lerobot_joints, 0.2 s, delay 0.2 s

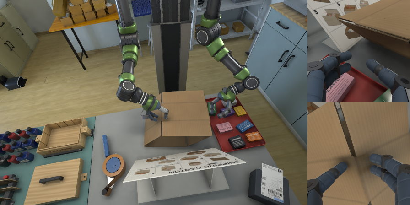R joints -5 -4 94 60 -78 97, 454 -46 923, 5 34 -94, -14 -93 -35, 39, tips 0 -29 145, 12 27 146, -12 27 146. L joints 47 -10 76 51 -106 -36, 396 250 877, 78 -52 -35, -62 -74 -26, 26, tips 0 22 146, 12 -21 147, -12 -21 147. Torso joints 782. Base. Camera 877 29 1611, -60 -14 -79, -9 99 -11
{"right_j1.pos": -5.2, "right_j2.pos": -4.1, "right_j3.pos": 94.0, "right_j4.pos": 59.5, "right_j5.pos": -78.1, "right_j6.pos": 96.9, "right_grip.pos": 31, "right_thumb_x.pos": 0.0, "right_thumb_y.pos": -29.2, "right_thumb_z.pos": 145.3, "right_index_x.pos": 11.5, "right_index_y.pos": 27.1, "right_index_z.pos": 146.1, "right_middle_x.pos": -11.5, "right_middle_y.pos": 27.4, "right_middle_z.pos": 146.1, "left_j1.pos": 47.0, "left_j2.pos": -10.0, "left_j3.pos": 76.2, "left_j4.pos": 51.0, "left_j5.pos": -106.5, "left_j6.pos": -36.0, "left_grip.pos": 20, "left_thumb_x.pos": 0.0, "left_thumb_y.pos": 22.1, "left_thumb_z.pos": 145.6, "left_index_x.pos": 11.5, "left_index_y.pos": -20.7, "left_index_z.pos": 146.6, "left_middle_x.pos": -11.5, "left_middle_y.pos": -20.7, "left_middle_z.pos": 146.6, "t1.pos": 781.6, "forward.pos": 0.0, "left.pos": 0.0, "turn_left.pos": 0.0}

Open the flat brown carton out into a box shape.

{"right_j1.pos": 6.3, "right_j2.pos": -4.5, "right_j3.pos": 101.2, "right_j4.pos": 60.1, "right_j5.pos": -91.5, "right_j6.pos": 97.0, "right_grip.pos": 36, "right_thumb_x.pos": 0.0, "right_thumb_y.pos": -32.0, "right_thumb_z.pos": 145.5, "right_index_x.pos": 11.5, "right_index_y.pos": 28.9, "right_index_z.pos": 146.3, "right_middle_x.pos": -11.5, "right_middle_y.pos": 29.2, "right_middle_z.pos": 146.3, "left_j1.pos": 46.9, "left_j2.pos": -10.0, "left_j3.pos": 76.2, "left_j4.pos": 50.9, "left_j5.pos": -106.4, "left_j6.pos": -36.0, "left_grip.pos": 21, "left_thumb_x.pos": 0.0, "left_thumb_y.pos": 22.3, "left_thumb_z.pos": 145.5, "left_index_x.pos": 11.5, "left_index_y.pos": -21.1, "left_index_z.pos": 146.7, "left_middle_x.pos": -11.5, "left_middle_y.pos": -21.1, "left_middle_z.pos": 146.7, "t1.pos": 781.6, "forward.pos": -0.1, "left.pos": 0.1, "turn_left.pos": 0.0}
